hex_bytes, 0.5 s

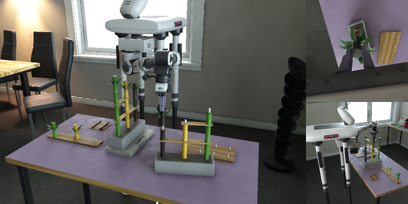R 39 441 1114, 0 100 0, 21 0 98, 22. Base. Camera 761, 0 35 94, 100 1 0

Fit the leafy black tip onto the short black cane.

7F47FB9807DD806800FF5800800800
